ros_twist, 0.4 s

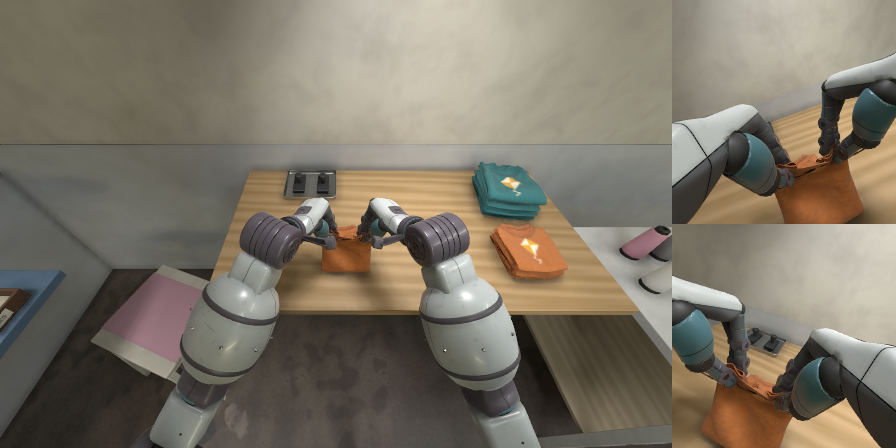R 637 -77 140, 21 34 -92, 97 6 25, 0, tips 19 47 154, 32 61 155, 6 64 155. L 636 13 142, 22 -33 -92, -97 6 -25, 0, tips 21 -46 154, 28 -65 155, 7 -62 155. Base. Head 0 48. Camera 190 0 672, 67 0 -74, 0 -100 0

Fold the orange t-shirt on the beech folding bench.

right_twist: {linear: {x: 0.106, y: 0.002, z: -0.062}, angular: {x: -0.01, y: 0.64, z: 0.00}}
right_gripper: {position: 0.000}
right_thumb: {thumb_x: 0.000, thumb_y: 0.000, thumb_z: 0.000}
right_index: {index_x: 0.000, index_y: 0.000, index_z: 0.000}
right_middle: {middle_x: 0.000, middle_y: 0.000, middle_z: 0.000}
left_twist: {linear: {x: 0.105, y: 0.001, z: -0.063}, angular: {x: -0.02, y: 0.65, z: -0.01}}
left_gripper: {position: 0.000}
left_thumb: {thumb_x: 0.000, thumb_y: 0.000, thumb_z: 0.000}
left_index: {index_x: 0.000, index_y: 0.000, index_z: 0.000}
left_middle: {middle_x: 0.000, middle_y: 0.000, middle_z: 0.000}
cmd_vel: {linear: {x: 0.000, y: 0.000}, angular: {z: 0.000}}
head: {pan: 0.00, tilt: 0.00}
